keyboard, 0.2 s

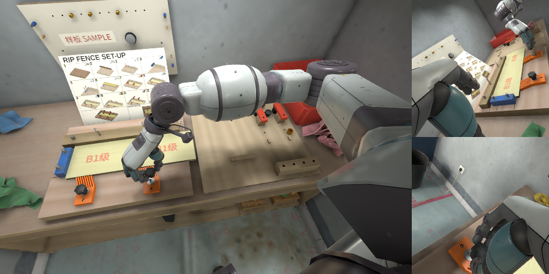R -181 535 254, 0 100 0, -83 0 -56, 23, tips 21 35 153, 34 79 155, 8 79 154. L -710 414 186, 26 94 23, -71 35 -62, 119, tips 21 14 152, 30 -130 154, 6 -130 154. Base. Head -27 54. Camera 654, 0 81 59, 100 0 0

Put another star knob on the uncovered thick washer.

R> a9 f8 s5 q1 x15
